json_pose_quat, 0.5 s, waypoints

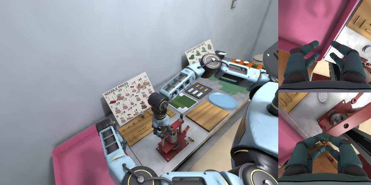R 417 128 229, 0 -1 -100, -74 -67 1, 0, tips 18 -9 129, 19 4 130, -19 8 130, -19 -5 130. L 564 330 175, 0 0 -100, 18 -98 0, 28, tips 18 22 131, 19 -22 131, -19 -23 131, -19 23 131. Base. Camera 161 458 832, 59 -53 -61, -75 -64 -17
{"right": {"position": [0.417, 0.128, 0.229], "rotation": [0.005, 0.913, -0.407, 0.000], "gripper": 0.000, "thumb": [0.018, -0.009, 0.129], "index": [0.019, 0.004, 0.130], "middle": [-0.019, 0.008, 0.130], "ring": [-0.019, -0.005, 0.130]}, "left": {"position": [0.564, 0.330, 0.175], "rotation": [0.001, 0.996, 0.088, 0.002], "gripper": 0.028, "thumb": [0.018, 0.022, 0.131], "index": [0.019, -0.022, 0.131], "middle": [-0.019, -0.023, 0.131], "ring": [-0.019, 0.023, 0.131]}, "base": [0.000, 0.000, 0.000]}

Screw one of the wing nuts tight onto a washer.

{"right": {"position": [0.418, 0.127, 0.229], "rotation": [0.007, 0.469, -0.883, -0.001], "thumb": [0.018, 0.021, 0.108], "index": [0.019, -0.038, 0.088], "middle": [-0.019, -0.036, 0.089], "ring": [-0.019, 0.036, 0.090]}, "left": {"gripper": 0.029, "middle": [-0.019, -0.022, 0.131]}}
